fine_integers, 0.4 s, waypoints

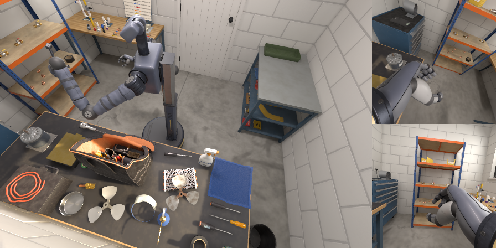R 410 -304 285, 73 36 -58, 69 -38 62, 18, tips 15 24 125, 15 70 125, 6 44 74, -10 40 66, -21 39 59. L 587 129 538, 8 -76 -65, -93 -28 22, 49, tips 15 -15 124, 21 -79 125, 4 -79 126, -12 -80 122, -27 -82 109. Base. Camera -287 937 1250, 1 -54 -84, -99 -9 5
41046,-30442,28460,20838,16281,13313,1805,1467,2392,12485,1515,7037,12541,614,4356,7439,-971,4044,6592,-2086,3927,5939,58731,12867,53823,19783,-13240,7042,4927,1511,-1493,12401,2098,-7909,12509,408,-7932,12563,-1243,-7984,12164,-2730,-8223,10919,0,0,0

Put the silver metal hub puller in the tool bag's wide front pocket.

40939,-30455,28505,20825,16273,13326,1812,1477,2359,12491,1521,7012,12582,609,4354,7446,-973,4042,6593,-2059,3931,5952,58587,12858,53893,19783,-13246,7056,4936,1524,-1461,12404,2094,-7964,12490,408,-7925,12567,-1248,-7939,12160,-2723,-8207,10921,4297,24,138
